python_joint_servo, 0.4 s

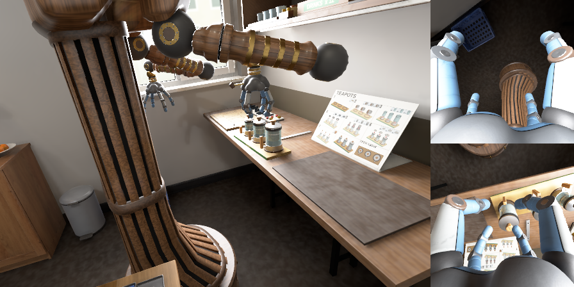R joints 38 74 -92 125 75 -98 67, 520 -64 246, 1 0 -100, 95 32 1, 79, tips 0 -49 178, 49 0 178, 0 50 179, -50 0 179. L joints 8 68 92 121 -69 -100 56, 267 687 209, 0 0 -100, 100 7 0, 195, tips 0 110 179, 110 0 179, 0 -110 179, -110 0 179. Torso joints 391. Base. Camera -200 -908 570, 45 80 -39, 84 -52 -12
right.servo_j([0.662, 1.292, -1.600, 2.179, 1.309, -1.704, 1.178])
right.gripper.move(0.079)
right.move_thumb(0.000, -0.049, 0.178)
right.move_index(0.049, 0.000, 0.178)
right.move_middle(0.000, 0.050, 0.179)
right.move_ring(-0.050, 0.000, 0.179)
left.servo_j([0.139, 1.183, 1.609, 2.118, -1.212, -1.738, 0.982])
left.gripper.move(0.195)
left.move_thumb(0.000, 0.110, 0.179)
left.move_index(0.110, 0.000, 0.179)
left.move_middle(0.000, -0.110, 0.179)
left.move_ring(-0.110, 0.000, 0.179)
torso.move(0.391)
base.move(0.000, 0.000, 0.000)

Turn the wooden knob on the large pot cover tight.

right.servo_j([0.641, 1.309, -1.621, 2.299, 1.339, -1.709, 1.086])
right.gripper.move(0.080)
right.move_thumb(0.000, -0.050, 0.178)
right.move_index(0.050, 0.000, 0.178)
right.move_ring(-0.050, 0.000, 0.178)
left.servo_j([0.138, 1.182, 1.611, 2.118, -1.210, -1.737, 0.983])
torso.move(0.393)
